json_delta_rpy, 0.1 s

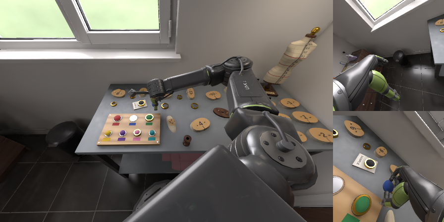R 486 -248 56, 0 0 -100, 88 -48 0, 20, tips 17 22 107, 17 70 107, 6 45 63, -10 43 56, -22 42 51. L 424 418 361, 0 0 -100, -100 0 0, 96, tips 15 12 123, 21 -106 124, 4 -106 125, -13 -107 122, -28 -104 102. Base. Head -35 49. Camera 85 -44 522, 53 -37 -76, -57 -82 0

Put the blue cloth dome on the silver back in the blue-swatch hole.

{"right": {"position": {"x": 2.0, "y": 24.0, "z": -0.1}, "rotation": {"roll": 0.1, "pitch": -0.1, "yaw": 2.4}, "grip": 0.05}}
